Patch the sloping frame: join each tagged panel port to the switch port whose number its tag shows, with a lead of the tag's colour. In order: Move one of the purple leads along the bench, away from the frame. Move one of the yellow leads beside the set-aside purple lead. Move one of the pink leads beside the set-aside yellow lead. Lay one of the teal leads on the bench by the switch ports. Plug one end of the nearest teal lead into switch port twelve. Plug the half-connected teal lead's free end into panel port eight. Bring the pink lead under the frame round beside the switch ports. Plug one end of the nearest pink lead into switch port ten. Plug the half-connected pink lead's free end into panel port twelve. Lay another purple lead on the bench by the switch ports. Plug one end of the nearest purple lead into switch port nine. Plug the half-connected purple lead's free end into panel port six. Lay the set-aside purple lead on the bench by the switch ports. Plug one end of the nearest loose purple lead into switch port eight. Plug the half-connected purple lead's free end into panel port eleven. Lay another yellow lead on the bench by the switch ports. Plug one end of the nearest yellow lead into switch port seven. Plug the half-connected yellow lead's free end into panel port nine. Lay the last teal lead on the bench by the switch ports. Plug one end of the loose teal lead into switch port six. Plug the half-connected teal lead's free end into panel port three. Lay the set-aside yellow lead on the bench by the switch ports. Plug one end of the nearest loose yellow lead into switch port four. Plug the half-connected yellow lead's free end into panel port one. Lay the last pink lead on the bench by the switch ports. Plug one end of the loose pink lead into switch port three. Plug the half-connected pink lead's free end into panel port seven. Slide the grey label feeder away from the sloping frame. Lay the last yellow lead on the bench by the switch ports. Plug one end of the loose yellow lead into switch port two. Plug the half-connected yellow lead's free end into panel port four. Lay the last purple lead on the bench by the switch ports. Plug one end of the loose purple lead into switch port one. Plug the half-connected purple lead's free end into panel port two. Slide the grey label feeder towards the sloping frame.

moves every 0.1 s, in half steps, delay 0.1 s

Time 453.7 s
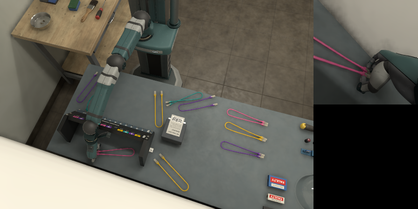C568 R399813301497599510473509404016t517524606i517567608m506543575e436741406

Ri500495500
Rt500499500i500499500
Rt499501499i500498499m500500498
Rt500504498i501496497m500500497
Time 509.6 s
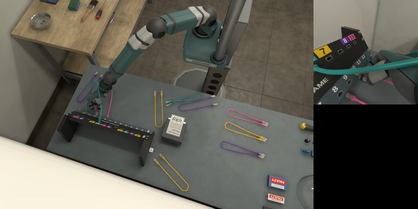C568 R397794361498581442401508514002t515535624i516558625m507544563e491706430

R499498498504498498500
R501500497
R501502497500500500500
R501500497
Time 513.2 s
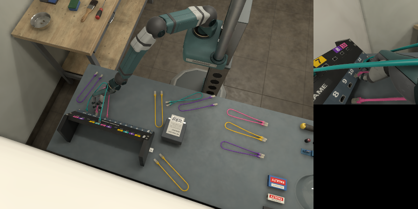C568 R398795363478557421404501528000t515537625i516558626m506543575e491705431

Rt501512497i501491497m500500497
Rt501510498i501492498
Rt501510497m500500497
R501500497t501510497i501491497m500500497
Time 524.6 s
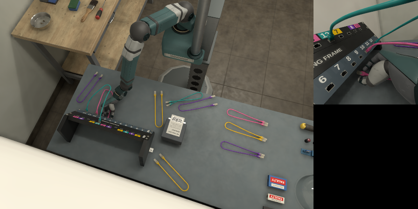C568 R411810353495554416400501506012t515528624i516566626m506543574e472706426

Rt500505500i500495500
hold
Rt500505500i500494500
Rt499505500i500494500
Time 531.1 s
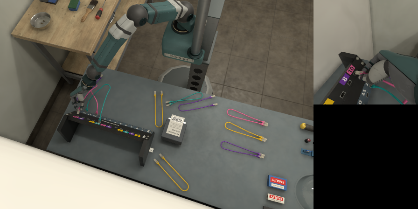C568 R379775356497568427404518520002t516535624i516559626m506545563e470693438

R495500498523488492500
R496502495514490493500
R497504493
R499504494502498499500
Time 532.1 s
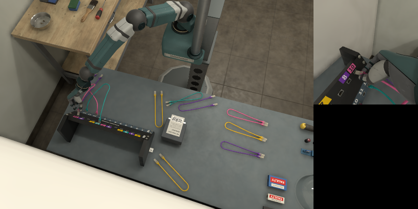C568 R378776355508579439403521515002t516535624i516559626m506545563e468698436

R499502498
hold
hold
R501502502
hold
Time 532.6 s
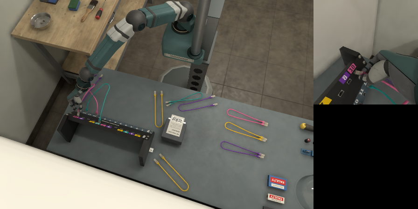C568 R378777355508578438403521515002t516535624i516559626m506545563e468698436

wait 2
R499500498
hold
R499502498
hold
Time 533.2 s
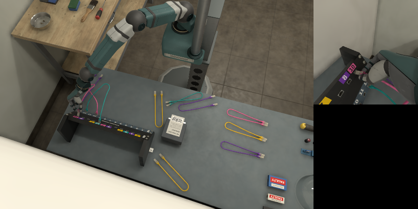C568 R378777355508578438403521515002t516535624i516559626m506545563e467699436

hold
R500498500
hold
hold
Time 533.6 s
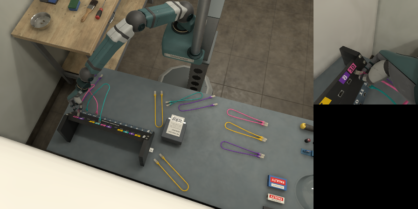C568 R378777354508578438403521515002t516535624i516559626m506545563e467699436

hold
hold
R500500500
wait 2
R499500498
hold
R499502498
R500500500
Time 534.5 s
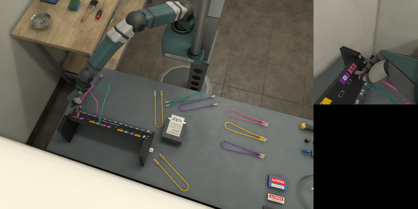C568 R378777354508578438403521515002t516535624i516559626m506545563e467700435

hold
hold
hold
R497498499506498495500
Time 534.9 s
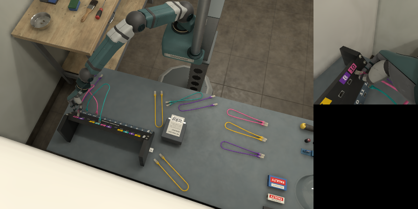C568 R378777354508578438403521515002t516535624i516559626m506545563e467700435

R495496498515492491500
R494496496521488488500
R494496496521486488500
R493496494520484491500
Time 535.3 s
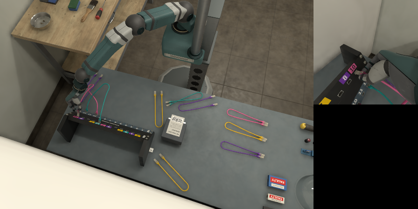C568 R377777354513582444404524513002t516535624i516559626m506545563e465705434

R493496494518484491500t500508498i501491497
R496498495513490494500
R501498497505494497500e491586491
R504498498t500510497i501490496
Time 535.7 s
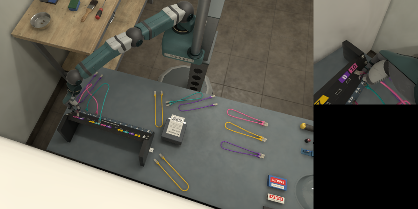C568 R376777353525588459405530506002t515535625i516558626m506545563e462725431

Rt500508497i501491497m500500499e502488499
R504500498i501492498
R504498498t500507498
R503500496m500500501e498510496
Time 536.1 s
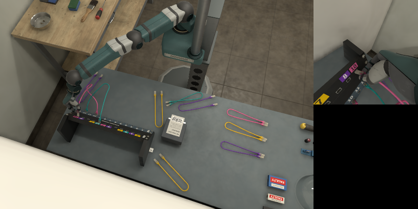C568 R377777353525588460405530505002t515535624i516558626m506545563e462726431

R503500496e496528495
Rt501508498i502490497e496524497
R503500496t501509497i502489496
Rt501511496i502487495m500500499
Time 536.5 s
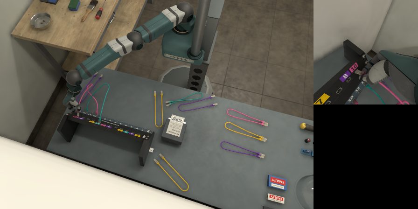C568 R377777353525588460405530505002t515535624i516559626m506545564e462729431

Rt501512496i502486495
Rt502514495i503484494
Rt502515495i503483493
R504500498
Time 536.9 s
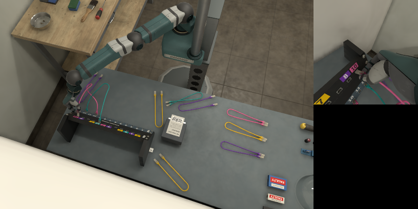C568 R377777353525588459405530505001t515535624i516558626m506545563e462730431

R504494503i503483494e504454505
R507490510498504501500
R509490514489510505500
R509496515481514511500
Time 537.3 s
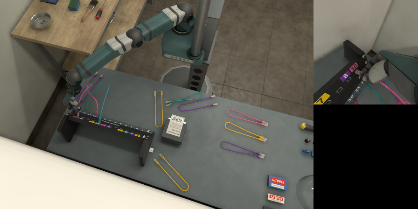C568 R377776353525588459405530506001t516535624i516558626m506545563e462721431

R509502518476518514500t500510497i502488496
R510504517469522514500t500506498i501492497
R509506514473518513500
R504508505484510508500m500500501
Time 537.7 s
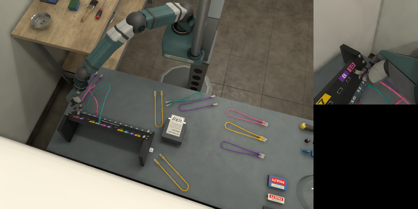C568 R379775356511581442404523514001t516535624i516558626m506545563e468699436

R498508496493504503500t500508498
hold
hold
R501500502
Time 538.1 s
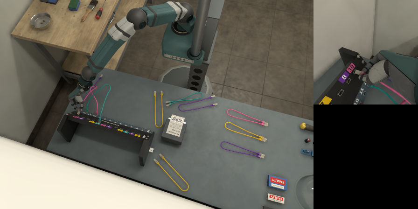C568 R379777356505576435404521517002t516534624i516558626m506545563e469697437

hold
hold
hold
R505490506e501480502
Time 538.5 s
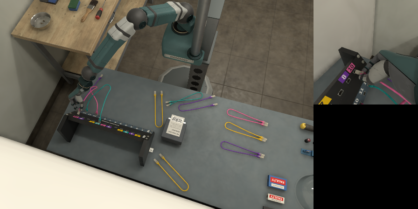C568 R379777356505576435404521517002t516535624i516558626m506545563e469697437

R509480509500498504500
R510472498497494512500
R512472479493490519500
R512466464492488521500
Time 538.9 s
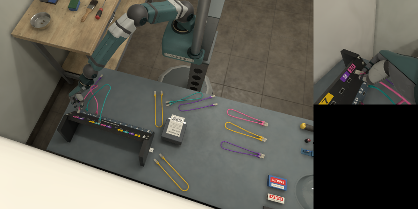C568 R380772356503575434402516514002t515535624i516558626m506545564e470692438

R512466459492488521500
R509476458495488518500
R505486454497490512500
R499498452496494506500
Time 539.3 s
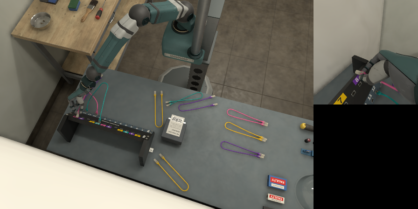C568 R382767347498573431400502505002t515535624i516558626m506545564e472691436

R498506454498496501500
R499512465500496500500
R498518477
R499520489
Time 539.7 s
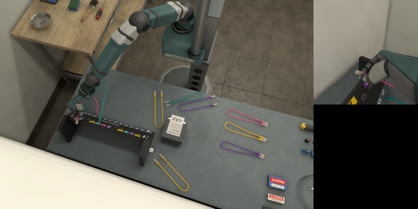C568 R382768339500572431400501502002t516535624i516558626m506545564e472697432

R500520496498500501500
R500514500
R500510500
R498508501
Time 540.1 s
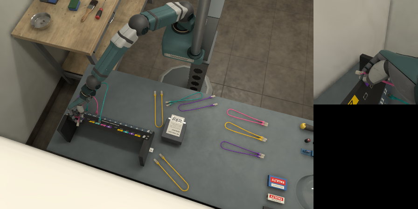C568 R382772338500572430400501501002t516535624i516558626m506545564e471700431

R500508500
R501506502
hold
hold
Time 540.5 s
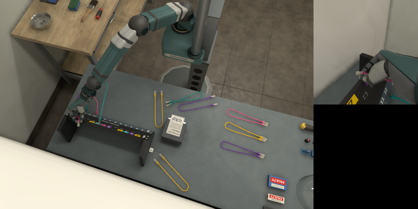C568 R382773338499572430400501501002t516535624i516558626m506545564e470701430

R501502502496502500500
R501502502489506501500
R501504502485508501500t500510497i502490496
R501504502485508501500t500511497i502488496m500500499
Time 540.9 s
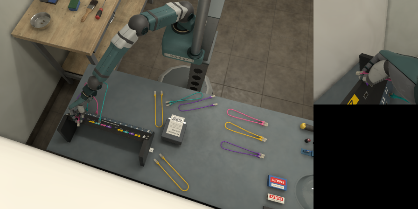C568 R382773338498568427400501504002t516535624i516558626m506545564e471701431

R502504504485506501500t500513496i502487495
R501502502487506500500t500514495i502485495
R501502502491504500500t500515495i502483494
hold
